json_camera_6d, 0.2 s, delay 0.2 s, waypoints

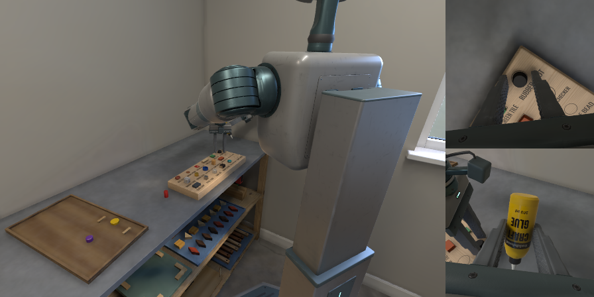R 23 -140 1458, -86 51 2, -6 -14 99, 42. L -19 12 1379, -2 92 39, 99 -4 15, 40. Base. Camera 614, 2 -92 -40
{"right": {"position": [0.023, -0.140, 1.458], "rotation": [-0.503, -0.851, -0.148, -0.062, -0.135, 0.989], "gripper": 0.042}, "left": {"position": [-0.019, 0.012, 1.379], "rotation": [-0.155, -0.388, 0.908, 0.988, -0.040, 0.152], "gripper": 0.040}, "base": [0.000, 0.000, 0.000]}

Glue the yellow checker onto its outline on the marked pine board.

{"right": {"position": [0.023, -0.140, 1.458], "rotation": [-0.510, -0.847, -0.148, -0.063, -0.136, 0.989], "gripper": 0.038}, "left": {"position": [-0.028, -0.012, 1.358], "rotation": [-0.163, -0.398, 0.903, 0.986, -0.047, 0.158], "gripper": 0.040}, "base": [0.000, 0.000, 0.000]}
